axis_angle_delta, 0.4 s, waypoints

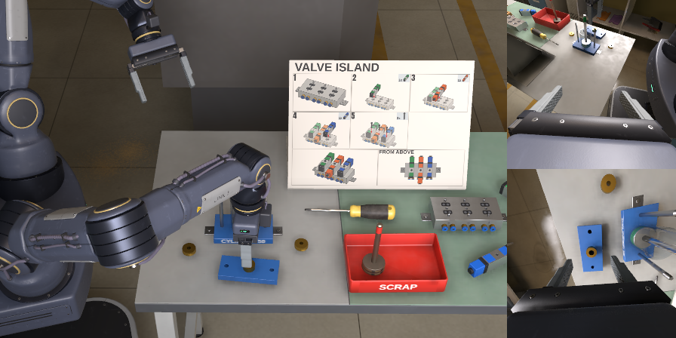R 492 -236 888, 1 0 -100, 36 93 0, 72. L 410 210 978, 16 -74 -65, -98 -16 -6, 110. Base. Camera 245 -1216 2037, 19 71 -68, 97 -26 0

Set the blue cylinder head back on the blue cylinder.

right position: 0.0 0.0 -6.7; rotation: -0.10 0.58 -0.81 0.5
left position: 0.0 0.0 0.0; rotation: -0.21 -0.95 -0.21 0.1
base: 0.0 0.0 0.0
